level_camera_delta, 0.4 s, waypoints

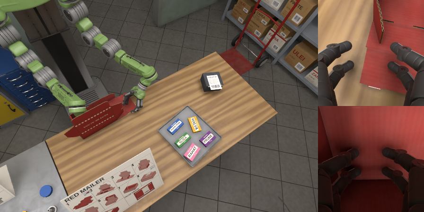R -371 1141 456, 1 100 -1, 82 0 58, 35, tips 18 -26 146, 18 26 146, -18 27 146, -18 -26 146. L -140 1120 579, -50 69 -52, -73 0 69, 60, tips 18 38 147, 18 -38 147, -18 -38 146, -18 38 147. Base. Camera 2009, 4 88 47, 100 -4 0

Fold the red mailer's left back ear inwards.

R499517501501500501511t500497502i500508503m500503502r500499501 L495501512500504500499t500500500i500500500m500499500r500500500 B500500500
